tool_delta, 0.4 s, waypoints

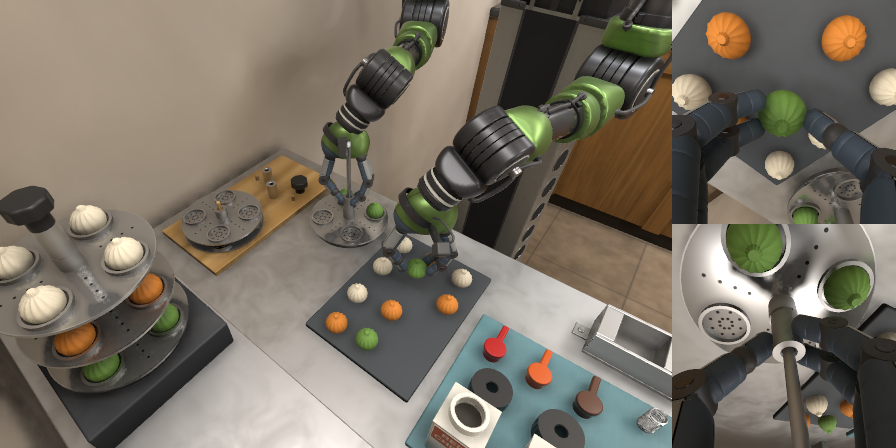R 9 507 599, 2 97 -26, 99 -6 -14, 10, tips 0 -14 145, 12 14 146, -12 14 146. L 119 500 417, 0 100 0, -100 0 -3, 26, tips 0 22 145, 12 -21 146, -12 -21 147. Base. Camera 575, -2 70 72, 100 3 0

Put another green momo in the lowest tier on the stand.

R499500495500500500503t500498500i500502500m500502500 L500500500500500500485t500493498i500506498m500506498 B500500500
